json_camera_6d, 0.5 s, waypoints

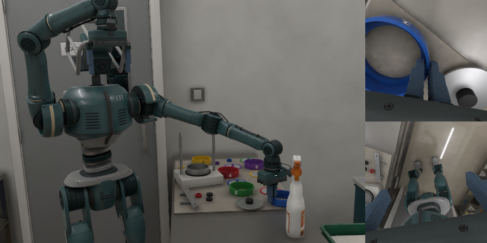R -230 -165 1101, 4 98 18, -84 13 -53, 110. L 355 310 1380, 4 98 18, -90 11 -42, 7. Base. Camera 601, -3 -98 -18
{"right": {"position": [-0.230, -0.165, 1.101], "rotation": [0.547, 0.132, -0.827, -0.837, 0.128, -0.533], "gripper": 0.110}, "left": {"position": [0.355, 0.310, 1.380], "rotation": [0.428, 0.149, -0.892, -0.903, 0.110, -0.415], "gripper": 0.007}, "base": [0.000, 0.000, 0.000]}

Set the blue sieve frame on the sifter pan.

{"right": {"position": [-0.230, -0.165, 1.101], "rotation": [0.546, 0.132, -0.827, -0.837, 0.128, -0.532], "gripper": 0.110}, "left": {"position": [0.354, 0.301, 1.379], "rotation": [0.428, 0.148, -0.892, -0.903, 0.110, -0.415], "gripper": 0.001}, "base": [0.000, 0.000, 0.000]}
